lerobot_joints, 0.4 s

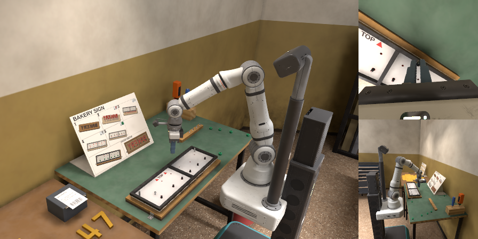R joints -35 11 115 -1 54 -4, 416 251 920, 1 -1 -100, 65 -76 1, 8. Torso joints 373. Base. Camera -340 1349 1762, 49 -74 -45, -82 -58 6
{"j1.pos": -35.5, "j2.pos": 11.0, "j3.pos": 114.8, "j4.pos": -0.7, "j5.pos": 54.2, "j6.pos": -4.5, "grip.pos": 7, "t1.pos": 373.3, "forward.pos": 0.0, "left.pos": 0.0, "turn_left.pos": 0.0}

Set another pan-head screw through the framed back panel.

{"j1.pos": -49.3, "j2.pos": 16.5, "j3.pos": 106.4, "j4.pos": 0.0, "j5.pos": 57.2, "j6.pos": 2.9, "grip.pos": 0, "t1.pos": 373.2, "forward.pos": -0.1, "left.pos": 0.0, "turn_left.pos": 0.0}
